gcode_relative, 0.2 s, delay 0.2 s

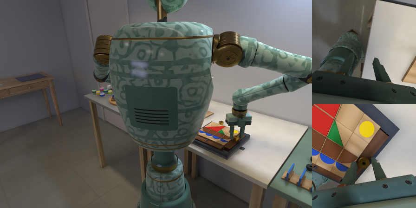R 200 -331 61, 1 0 -100, 28 -96 0, 38. L 273 125 86, 1 1 -100, 81 -58 1, 49. Base. Camera -774 -186 628, 89 25 -38, 25 -97 -4

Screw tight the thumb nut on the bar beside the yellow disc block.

T1 G91 G1 X0.0 Y0.0 Z0.0 A-0.1 B0.0 C10.9 S19.2
T2 G91 G1 X0.0 Y0.0 Z0.0 A0.0 B0.0 C0.0 S49.5
